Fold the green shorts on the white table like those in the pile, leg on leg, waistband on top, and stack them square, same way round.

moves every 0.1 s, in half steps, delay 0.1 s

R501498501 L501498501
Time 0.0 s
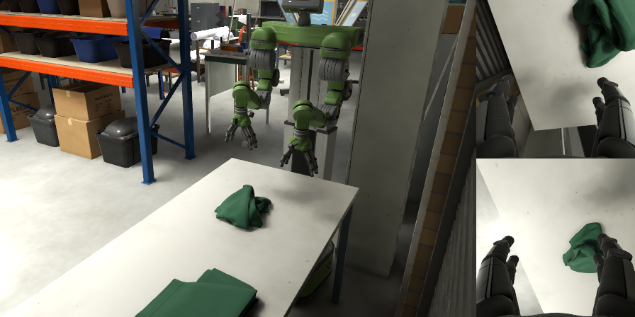C523 R505669682500600500577500437126t518426647i518574647m482574647r482426647e531634749 L567675626500600500423500563126t518574647i518426647m482426647r482574647e607635687

L497494494499500501500
L492488483496500504500
L483480469491500506500
L477474459489500508500
L472470449487500510500
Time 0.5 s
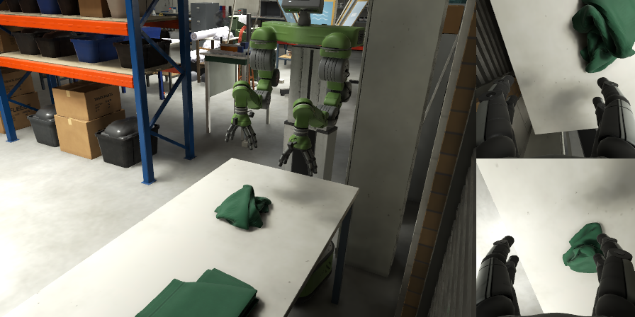C523 R505669682500600500577500437126t518426647i518574647m482574647r482426647e531634749 L564672621497600496423500563126t518574647i518426647m482426647r482574647e605635685

R500500503 L470468443486500511500
L467466440484500512500
L466466439484500512500e477508459
L466468439484500512500
L467468437484500512500
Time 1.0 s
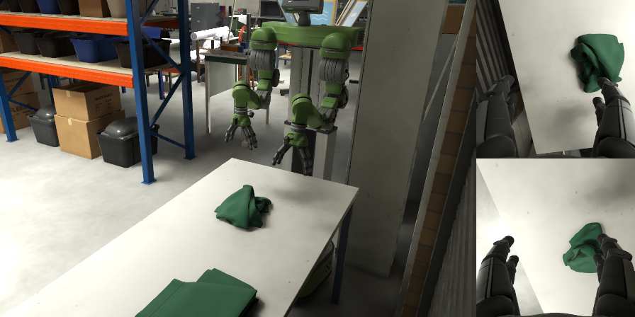C523 R505669682500600500577500437126t518426647i518574647m482574647r482426647e531634749 L555664604487598484423500563126t518574647i518426647m482426647r482574647e600635675

L467470437484500512500
L466474439484500512500
L464478440484500512500
L466478439484500512500
L466482439484500512500
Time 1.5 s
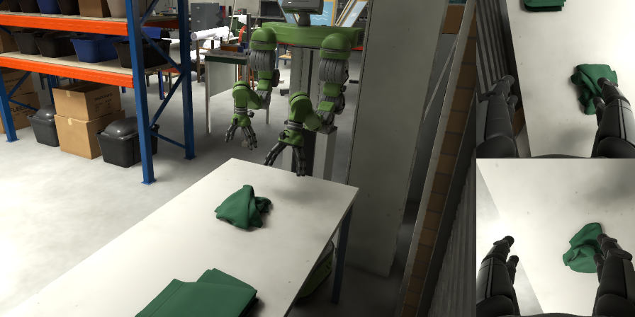C523 R505669682500600500577500437126t518426647i518574647m482574647r482426647e531634749 L546657587477593472423500563126t518574647i518426647m482426647r482574647e594635665

L464484437484500512500
L464486437484500512500
L464486437484500512500
L464486437484500512500
L464486437484500512500
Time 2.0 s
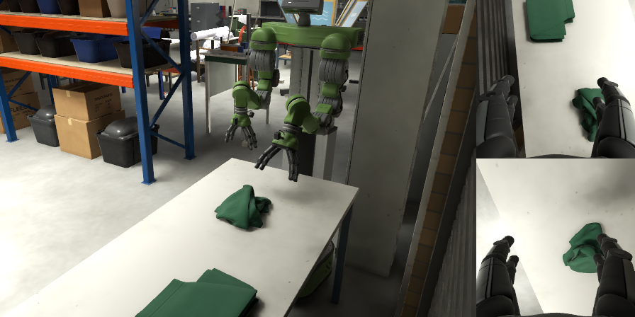C523 R505669682500600500577500437126t518426647i518574647m482574647r482426647e531634749 L536653570468586461423500563126t518574647i518426647m482426647r482574647e589634655

L464488437484500512500
L461488437484500512500
L461490437484500512500
L461490437486500511500
L463492436486500511500
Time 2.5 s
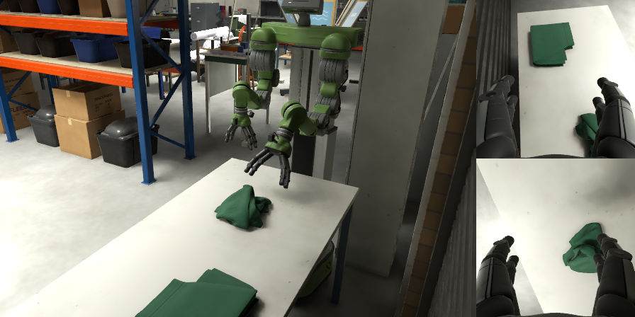C523 R505669682500600500577500437126t518426647i518574647m482574647r482426647e531634749 L525650552459577451423500564126t518574647i518426647m482426647r482574647e585632646

L463492436484498512500
L461494437484498512500
L461494437484500512500
L461496440486500511500
L464498443486500511500
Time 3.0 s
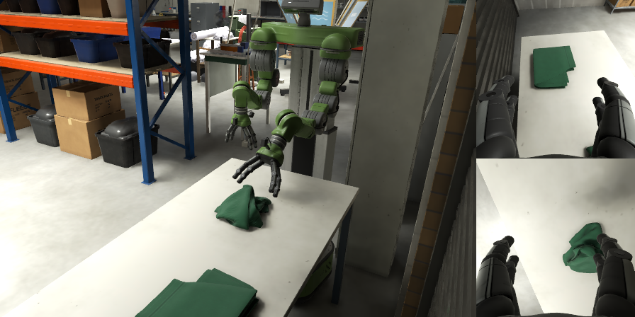C523 R505669682500600500577500437126t518426647i518574647m482574647r482426647e531634750 L515648534452566442423500563126t518574647i518426647m482426647r482574647e580627637

L468498453487500510500
L476500464490500507500
L485500479
L494500494497500503500
L500498503
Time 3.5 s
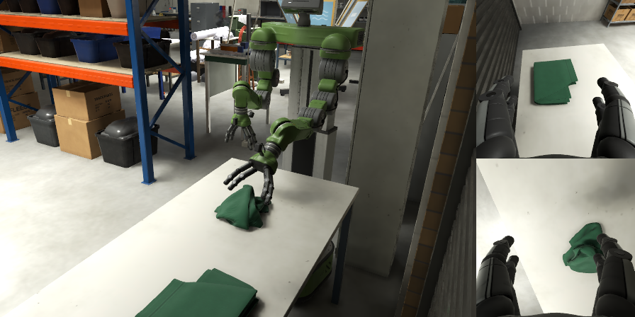C523 R505669682500600500577500437126t518426647i518574647m482574647r482426647e531634750 L508648523449559437423500563126t518574647i518426647m482426647r482574647e577621630

hold
hold
hold
hold
L500496506
hold
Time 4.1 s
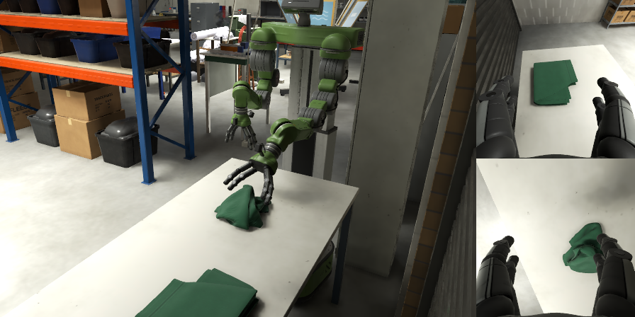C523 R505669682500600500577500437126t518426647i518574647m482574647r482426647e531634750 L508648523448558437423500563126t518574647i518426647m482426647r482574647e577622631

hold
hold
L507504513504498499500
L511512526509494497500
L516522540513490496500
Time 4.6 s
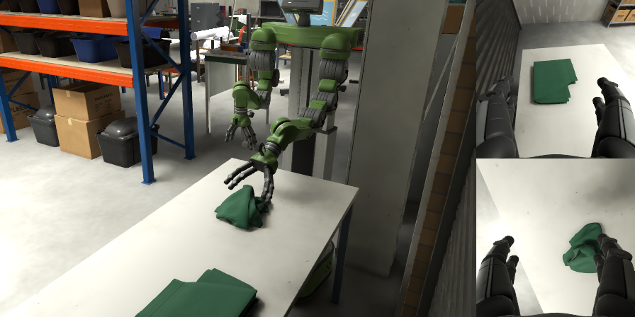C523 R505669682500600500577500437126t518426647i518574647m482574647r482426647e531634750 L509648525449560438422499562126t518574647i518426647m482426647r482574647e577622631

L519526548516488493500
L523528556520486492500
L526532558521484493500
L526534561521484493500
L526536561523486492500
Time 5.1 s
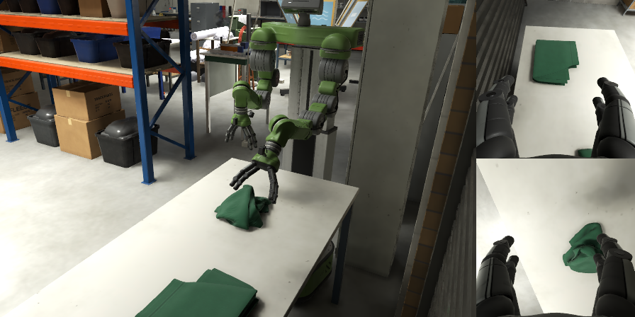C523 R505669682500600500577500437126t518426647i518574647m482574647r482426647e531634750 L515657538460572443415494552126t518574647i518426647m482426647r482574647e578627638

L527534560523486492500
L527534560523484492500
L526534561523484492500
L526534561523484492500
L526536561523486492500
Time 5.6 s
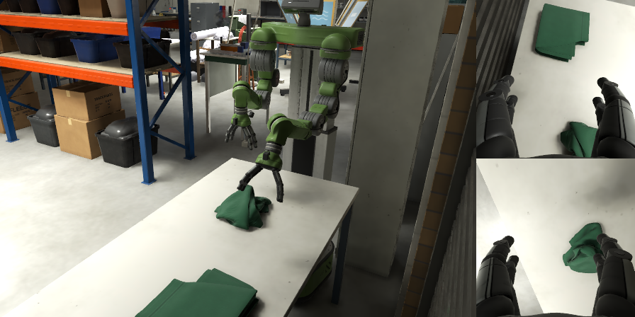C523 R505669682500600500577500437126t518426647i518574647m482574647r482426647e531634749 L521665552471583452409492540126t518574647i518426647m482426647r482574647e580631646

L527536560523486492500
L526536561524484490500
L526534558523484492500
L526534558523484492500
L527536560523486492500
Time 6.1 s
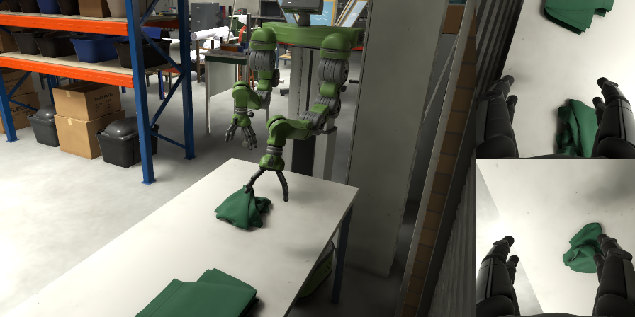C523 R505669682500600500577500437126t518426647i518574647m482574647r482426647e531634749 L529676570485593468403492524126t518574647i518426647m482426647r482574647e582633652

L526536561523486492500
L526536561523484492500
L527534560523484492500
L526534558523486492500
L526534556523486492500
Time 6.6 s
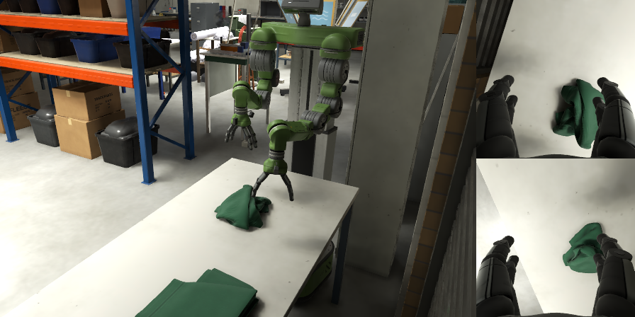C523 R505669682500600500577500437126t518426647i518574647m482574647r482426647e531634749 L537685585495599485400496509126t518574647i518426647m482426647r482574647e584633657

L525532551521486493500
L521524541516490496500
L515516530511492497500
L508508517
L503502506
